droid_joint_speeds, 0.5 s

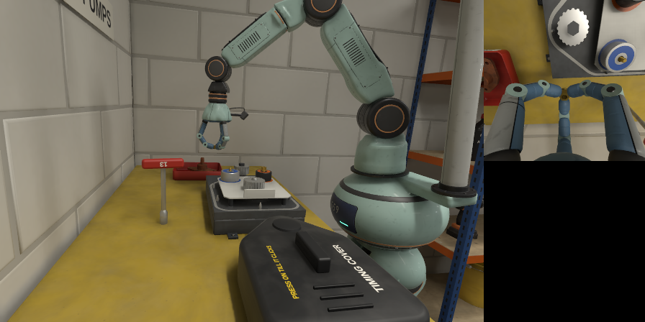R joints 17 23 100 2 50 -76, 469 -143 1011, 0 0 -100, 53 85 0, 12, tips 0 -13 133, 12 7 133, -13 7 133. Torso joints 296. Base. Camera 547 748 1161, -18 -96 -21, -98 17 5

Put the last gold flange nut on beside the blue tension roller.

[-0.32, -0.21, 0.31, -0.05, -0.09, -1.54, 1.00, 0.000, 0.000, 0.000, 0.000, 0.000, 0.000, 0.000, 0.000, 0.000, 0.000, 0.000, 0.000, 0.000]
